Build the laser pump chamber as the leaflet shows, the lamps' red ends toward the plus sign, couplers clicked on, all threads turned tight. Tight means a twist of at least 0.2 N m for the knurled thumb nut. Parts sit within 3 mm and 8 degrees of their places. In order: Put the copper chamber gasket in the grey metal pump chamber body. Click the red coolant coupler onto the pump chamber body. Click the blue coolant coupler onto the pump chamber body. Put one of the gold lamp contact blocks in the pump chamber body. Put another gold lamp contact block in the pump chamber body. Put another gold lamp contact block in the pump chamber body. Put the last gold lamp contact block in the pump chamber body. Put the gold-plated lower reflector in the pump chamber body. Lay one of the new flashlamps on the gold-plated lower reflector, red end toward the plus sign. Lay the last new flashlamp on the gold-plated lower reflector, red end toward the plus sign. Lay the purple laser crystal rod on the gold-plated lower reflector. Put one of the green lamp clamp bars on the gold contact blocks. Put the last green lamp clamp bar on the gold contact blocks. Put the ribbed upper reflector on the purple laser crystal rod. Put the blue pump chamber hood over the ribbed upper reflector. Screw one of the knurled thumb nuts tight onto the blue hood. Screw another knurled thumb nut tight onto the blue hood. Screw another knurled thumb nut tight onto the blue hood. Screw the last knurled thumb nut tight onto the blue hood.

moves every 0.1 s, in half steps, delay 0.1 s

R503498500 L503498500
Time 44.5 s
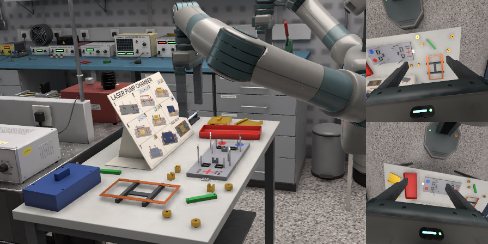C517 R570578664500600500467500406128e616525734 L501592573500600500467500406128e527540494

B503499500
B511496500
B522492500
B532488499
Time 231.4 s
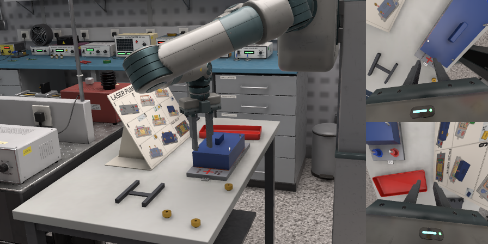C517 R507632710500600500414500550042e558543775 L507636607500600500589499546042e476553532

L439544417499424501500
L448544436499436501500
L462544456499454501500
L475538474500470503500
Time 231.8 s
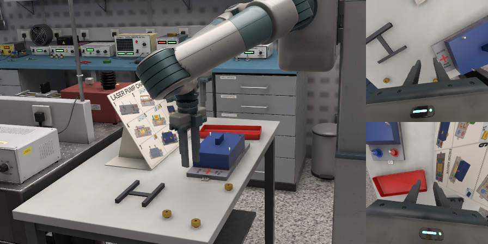C517 R507632710500600500414500550042e558543775 L497644594501600500563500578042e486552514

L488526486
hold
L501504499500498500500
hold
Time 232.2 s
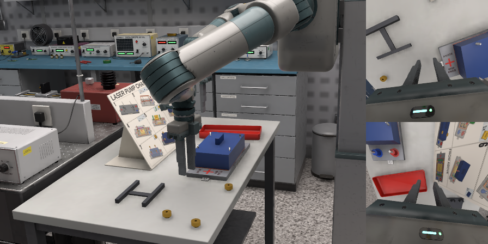C517 R507632710500600500414500550042e558543775 L495648591500600500555500584042e489554511

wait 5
L501498501
hold
hold
B497497505
B489490519
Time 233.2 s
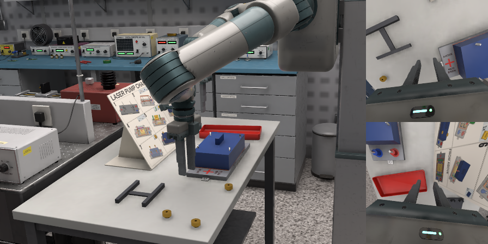C517 R507632710500600500414500550042e558543775 L495648592500600500555500584042e489554511

B478480537
B470472551
B467468556
B469471552
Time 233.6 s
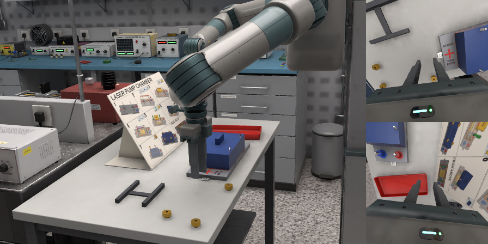C517 R509632703501600500409501542042e554543774 L508649584501600500546500589042e511554504

B476478539
B488489521
hold
hold
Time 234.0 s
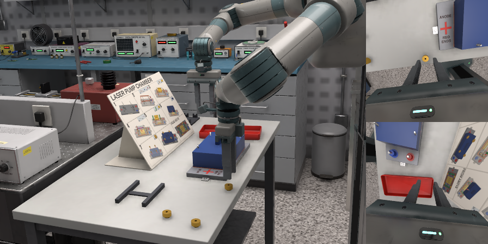C517 R515632698500600500405500531042e550543771 L528648579499600500536501593042e538554499

hold
hold
hold
hold
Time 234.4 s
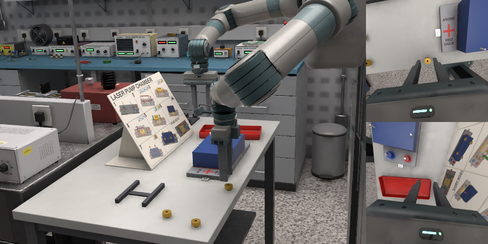C517 R512632696501600500405501531042e549543771 L526649578500600500535500593042e538554499

hold
hold
hold
hold
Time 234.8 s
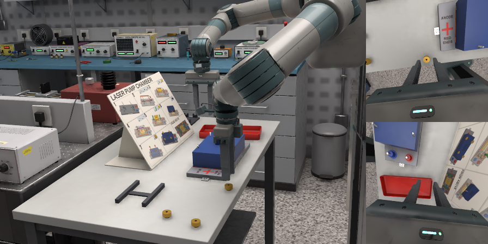C517 R513632697500600500405500531042e549543771 L527648579500600500536500593042e538554499

hold
hold
hold
L504514498
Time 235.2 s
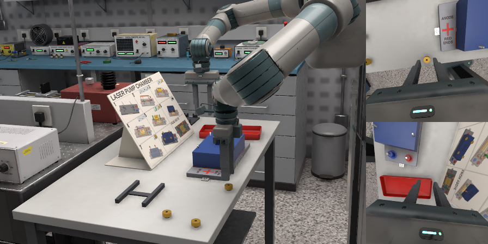C517 R513632697500600500405500531042e549543771 L527648579500600500536500593042e538554499

L506530497
L506544497500502500500
L506546497
L504538498
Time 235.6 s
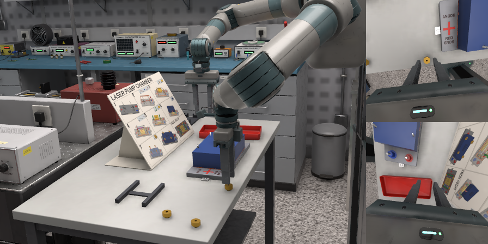C517 R513632697500600500405500531042e549543771 L527652578500600500536500593042e538556499

L503526500
L503514503
L501506501
hold
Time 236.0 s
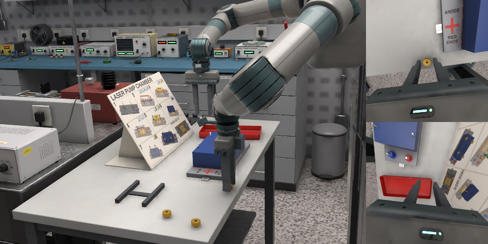C517 R513632697500600500405500531042e549543771 L527657578500600500536500593042e539559500

hold
hold
L503498500500500500474
hold
hold
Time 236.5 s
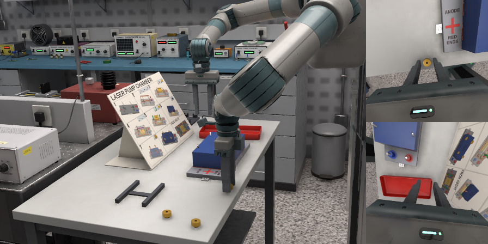C517 R513632697500600500405500531042e549543771 L527658578500600500536500593040e539559500

hold
L501496501
L501482501
L502464504501498501500
L506442514501494501500
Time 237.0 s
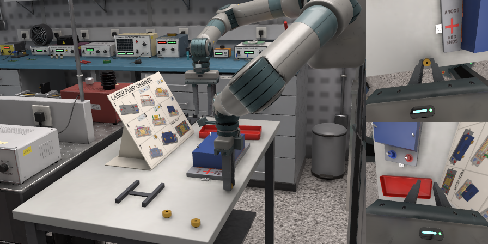C517 R513632697500600500405500531042e549543771 L527657578500600500536500593025e539559500

L512428531500488500500e479482510
L523422555500476500500e460490534
L529422580499466499500
L535426602499458499500
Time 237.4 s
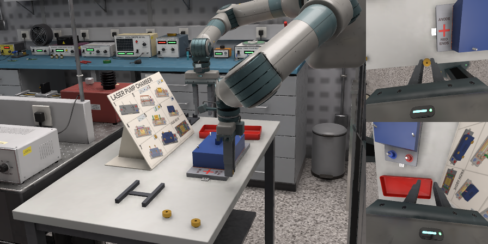C517 R513632697500600500405500531042e549543771 L529646583500600501528500596025e537556501

L540434615500452500500
L543442623500446500500
L544450628500442500500e425548636
L543458632500438500500e431552650
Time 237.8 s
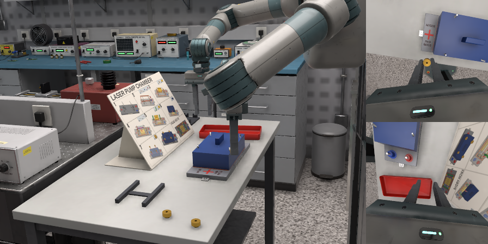C517 R513632697500600500405500531042e549543771 L535636602500600500502500600025e526561515

L541466633500434500500e442554657
L537474638500432500500e454556664
L532476638500434500500e466552664
L526480632501438501500e477546655
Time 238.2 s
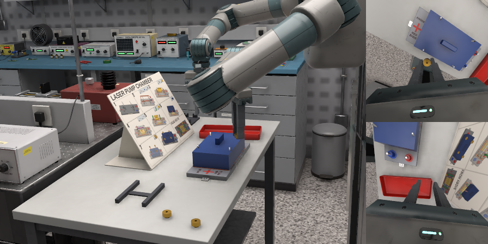C517 R513632697500600500405500531042e549543771 L540631623500600500467500594025e515570540

L521484623501442501500e488540640
L517496604501452501500e499534615
L513506582501460501500e505530588
L510518556501474501500
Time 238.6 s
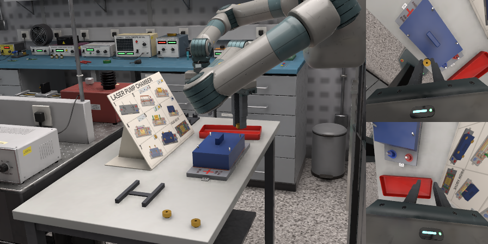C517 R513632697500600500405500531042e549543771 L543629642500600500440500580025e512577564

L505526532501484501500
L505522515
hold
hold
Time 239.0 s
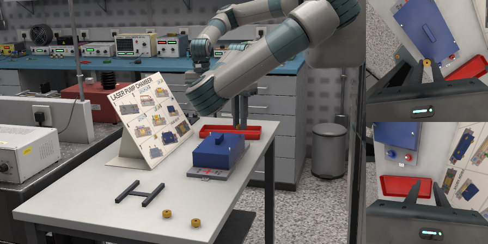C517 R513632697500600500405500531042e549543771 L544633648499600500433500574025e514581571

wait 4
L501498496
hold
hold
hold
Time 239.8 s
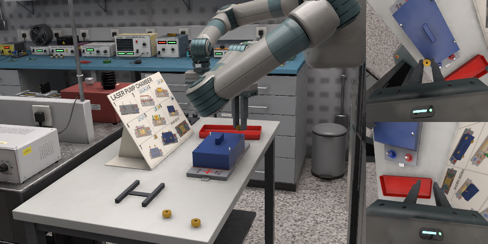C517 R513632697500600500405500531042e549543771 L544633648499600500433499574025e514581571

hold
L501502499500498497500
L501508501
L501512501
L501514501
